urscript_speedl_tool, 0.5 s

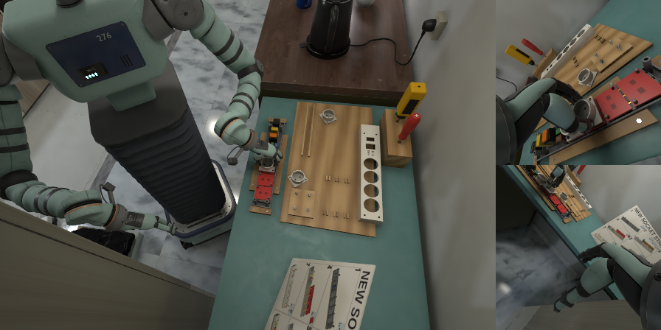R -323 710 225, 0 100 0, 99 0 -10, 81, tips 13 -10 103, 18 89 104, 3 90 105. L -7 764 451, 0 100 0, -100 0 1, 37, tips 13 -14 105, 18 -63 105, 4 -64 105. Base. Camera 819, -8 86 50, 100 9 0

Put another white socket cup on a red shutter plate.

speedl(in_tool([0.000, 0.000, 0.000, 0.00, 0.00, 0.00]), a=5) # right
rq_move(0) # right
set_thumb([0.000, 0.000, 0.000]) # right
set_index([0.000, 0.000, 0.000]) # right
set_middle([0.000, 0.000, 0.000]) # right
speedl(in_tool([0.000, -0.001, 0.008, 0.00, 0.00, -0.02]), a=5) # left
rq_move(188) # left
set_thumb([0.000, 0.000, 0.000]) # left
set_index([0.000, 0.000, 0.000]) # left
set_middle([0.000, 0.000, 0.000]) # left
set_base([0.000, 0.000, 0.000])
